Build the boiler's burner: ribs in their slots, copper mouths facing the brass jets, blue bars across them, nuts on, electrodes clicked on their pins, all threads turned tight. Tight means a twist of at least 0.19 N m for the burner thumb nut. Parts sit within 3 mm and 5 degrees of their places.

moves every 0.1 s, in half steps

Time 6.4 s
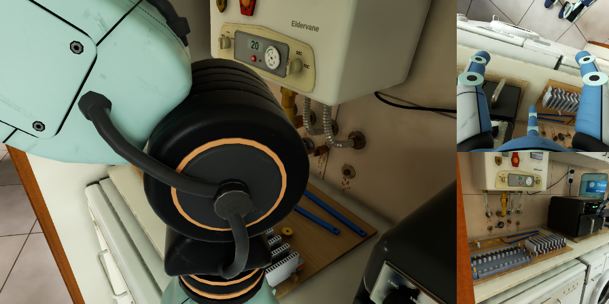C532 R501580288501600500463501593142t500418647i571541647m429541647e425476279

hold
B501501501
B503505503
B505510505
B508515508
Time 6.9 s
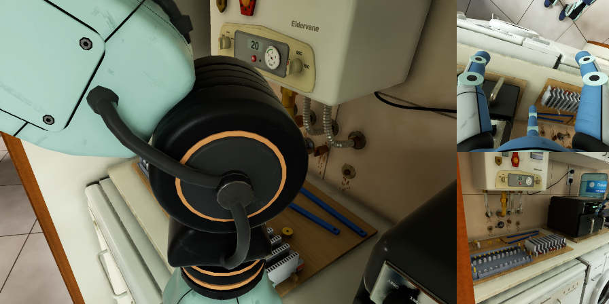C532 R501580290501600500463500593142t500418647i571541647m429541647e426476281

B510519511
B512523514
B514527515
B516530517
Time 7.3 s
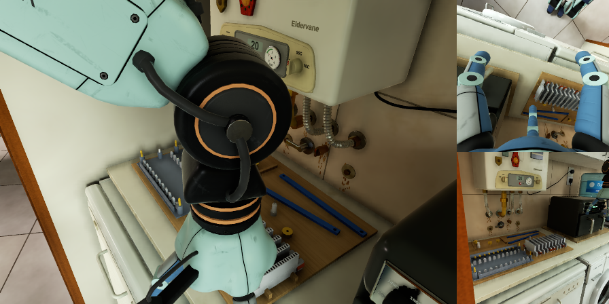C532 R502580306501600500459500591142t500418647i571541647m429541647e427476293

B517533519
B518535520
B519536521
B520537522
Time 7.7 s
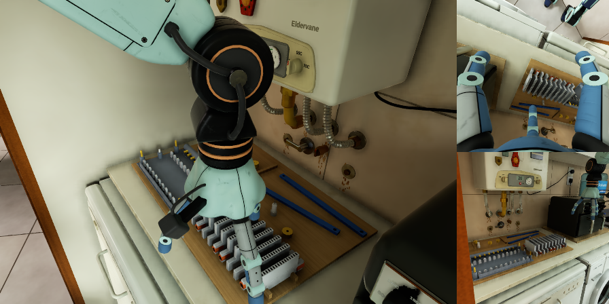C532 R501580326501600500454500589142t500418647i571541647m429541647e427476312

B519538522
B519537521
B519536520
B518534519
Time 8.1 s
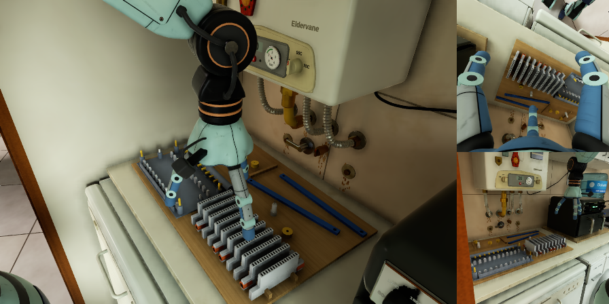C532 R499580354501600500448501585142t500418647i571541647m429541647e426476331

B517532519
B515529517
B513525514
B511521512
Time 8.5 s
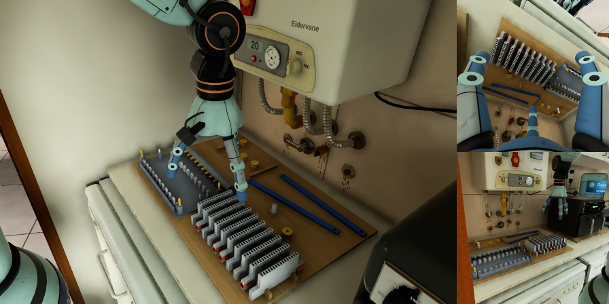C532 R496580373501600500444501583142t500418647i571541647m429541647e425476347

B509517510
B507513508
B504508505
hold
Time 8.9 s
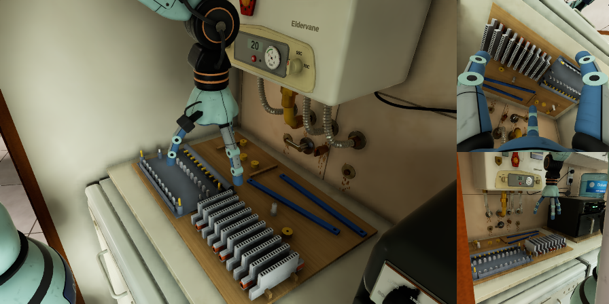C532 R495580382501600500441501581142t500418647i571541647m429541647e424476354

hold
hold
hold
hold
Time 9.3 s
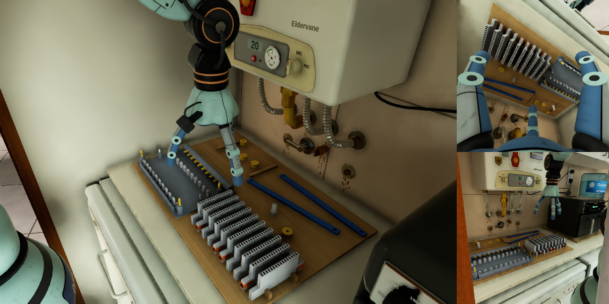C532 R495580382501600500441500581142t500418647i571541647m429541647e424476354

hold
hold
hold
R500498500
Re496506499
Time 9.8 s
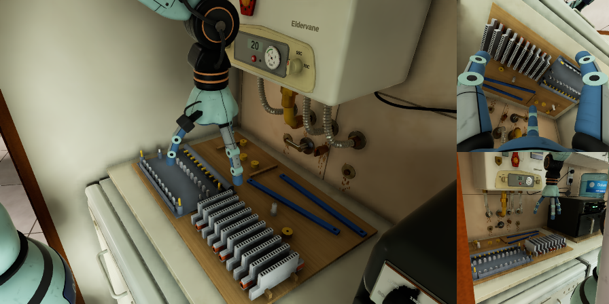C532 R495580382501600500441501581142t500418647i571541647m429541647e424476354

hold
R500500500e490518498
Re487524495
Re487530495
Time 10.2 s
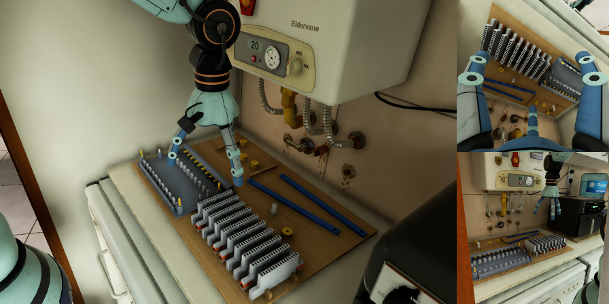C532 R495581382501600500442501581142t500418647i571541647m429541647e422479354

Re485528494
Re485530494
Re485536494
R500496500e485538494
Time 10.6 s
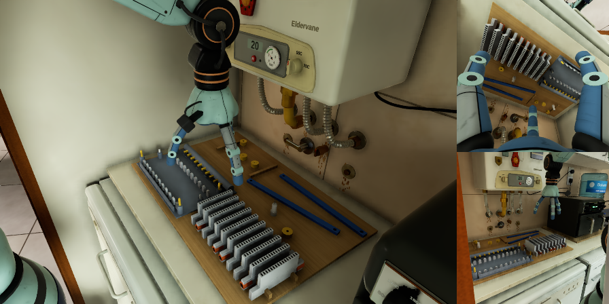C532 R495580382501600500442501581142t500418647i571541647m429541647e419486352

Re487540495
Re489540495
R502500500e489540495
Re491540496
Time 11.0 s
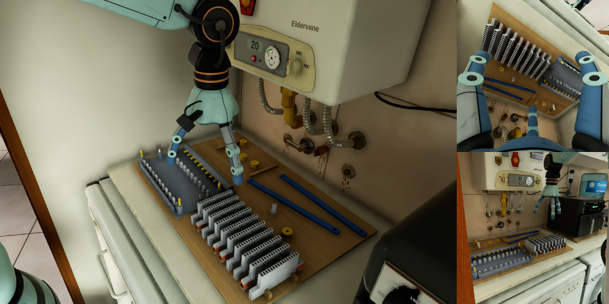C532 R495580382501600500442501581142t500418647i571541647m429541647e416495351

Re492540498
Re492538498
Re492538498
Re494538499
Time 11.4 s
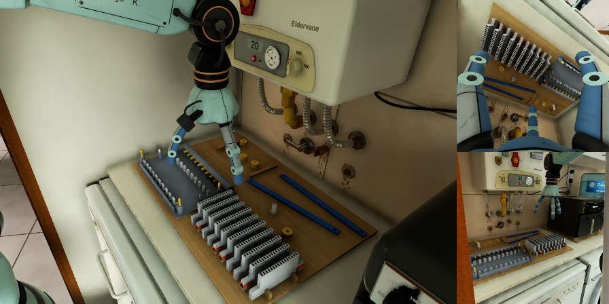C532 R495580382501600500442501581142t500418647i571541647m429541647e415503351

Re496538499
Re496538499
Re496538499
Re498538501
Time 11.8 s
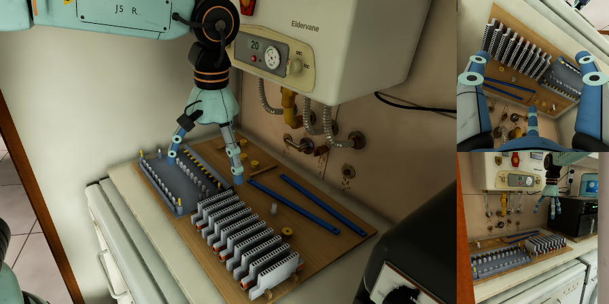C532 R495580382501600500442501581142t500418647i571541647m429541647e414511351

R500502500e500540502
Re500542502
Re501538502
Re501530502
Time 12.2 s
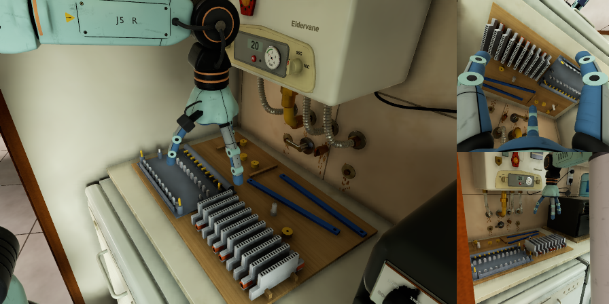C532 R495580382501600500442501581142t500418647i571541647m429541647e413520351

R502502500e501522502
Re501520502
hold
Re501510502
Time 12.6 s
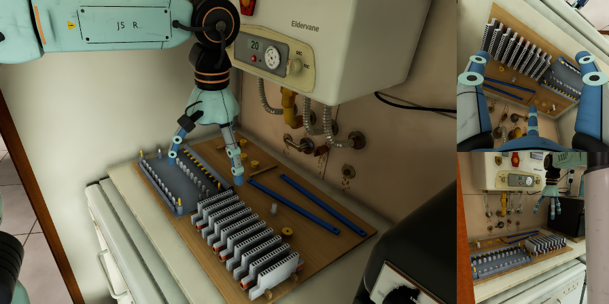C532 R495580382501600500442501581142t500418647i571541647m429541647e413524351

hold
hold
hold
hold
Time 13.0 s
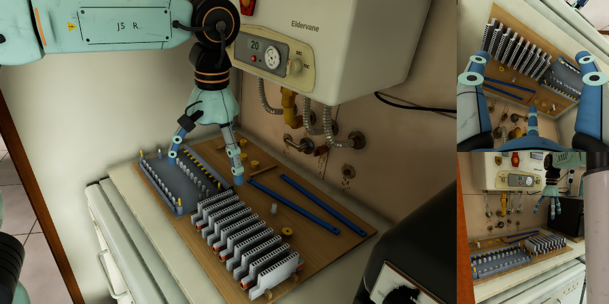C532 R495580382501600500442501581142t500418647i571541647m429541647e413525351

R501510504498500500500t500504500i496498500m504498500
R502522511497500497500t500505500
R504540519495500497500i496498500m504498500
R506556528491502494500t500504500i497498500m503498500
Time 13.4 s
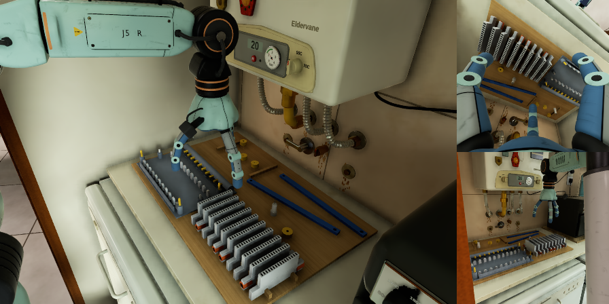C532 R495586385503600496442504581137t500423647i566538647m434538647e414525352

R508572537487502493500i496498500m504498500
R507580541488502491500t500503500
R507584541488502491500t500502501i496498501m504498501
R507584541488502491500t500517503i477487503m523487503
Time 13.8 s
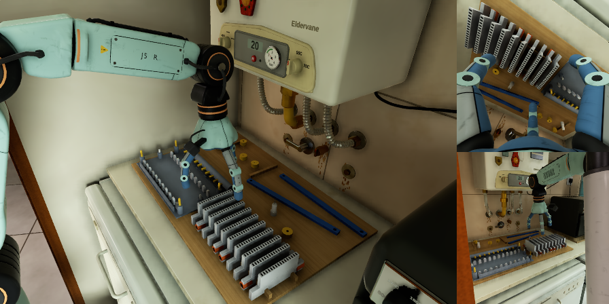C532 R497604393509599486444516581127t500428648i561535648m439535648e419527355

R506576536490502491500t500505501i492495501m508495501
R505562530491502494500t500517501i478487500m522487500
R503544521493500494500t500491497i513507497m487507497
R504526511497500497500
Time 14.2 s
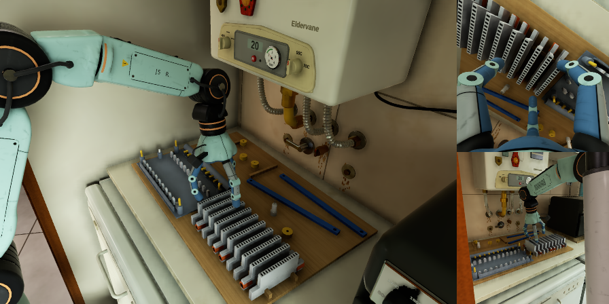C532 R499615399513597480446524580106t500435648i551529649m449529649e424529360

R501510504
Rt500496499
hold
hold
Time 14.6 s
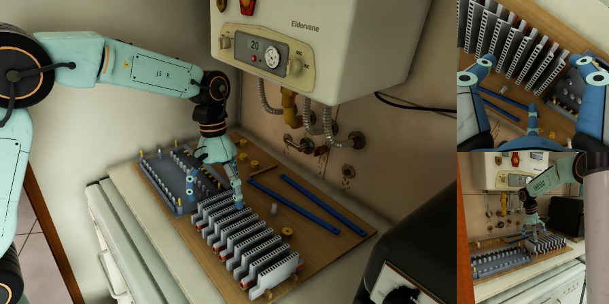C532 R499616399513597480446524581128t500428646i562536647m438536647e425530361

hold
hold
hold
R500510500
R500518500499500498500
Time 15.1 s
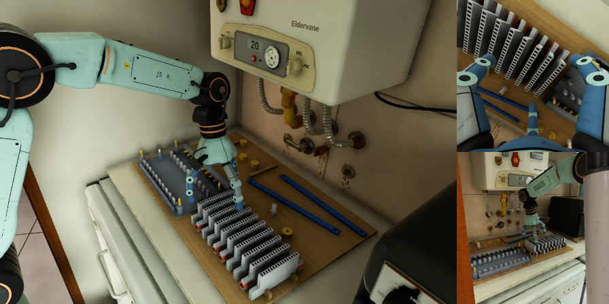C532 R499617399513597480446524581128t500427646i562536647m438536647e425530361

R502528500
R502534500
R500532500
R500520500
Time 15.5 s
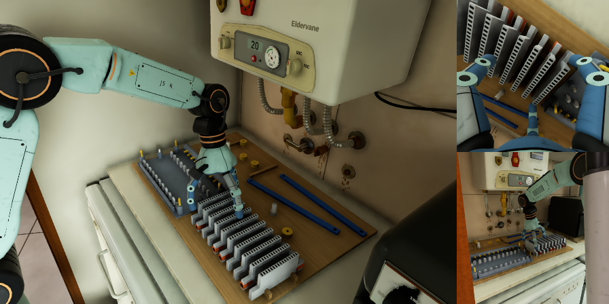C532 R499624399514597479446525580128t500427646i562536647m438536647e426531362

R500510500
hold
hold
Rt500507500i496498500m504498500
hold
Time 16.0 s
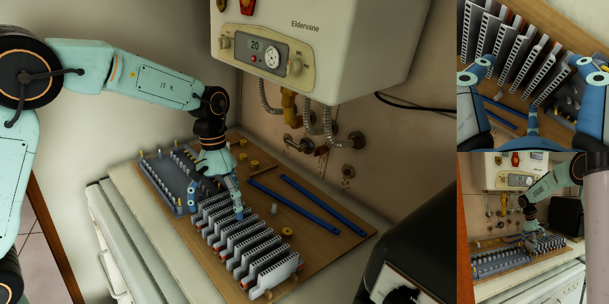C532 R499624399514597480446525580128t500428646i562536647m438536647e427531363

Ri496498500m504498500
Ri495497500m505497500
Rt500501500
Rt500502500i499500500m501500500
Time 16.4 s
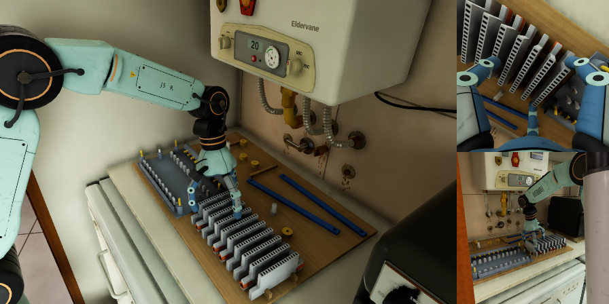C532 R499624399514597480446525580115t500435646i557532646m443532646e427531363

Rt500503500
Rt500508501i486492501m514492501
Rt500521501i468482498m532482498
Rt500533497i453473490m547473490
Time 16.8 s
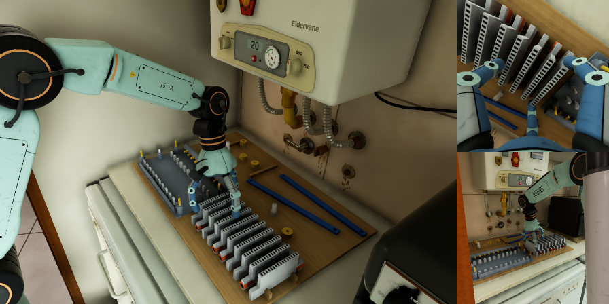C532 R499624399514597480446525580108t500441647i556530647m444530647e427531363

Rt500492499i499504500m501504500
Rt500480500i500509500m500509500
Rt500475499i500511499m501511499
Rt500492499i498506499m502506499
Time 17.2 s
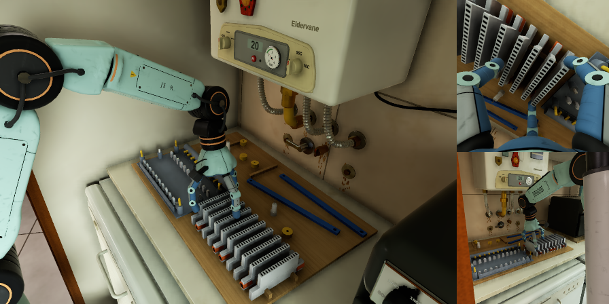C532 R499624399514597479446525580113t500437647i557532646m443532646e427531363

Rt500500499
Rt500503500i496501500m503501500
R500498500m504500501
R500490500i496499501m504499501
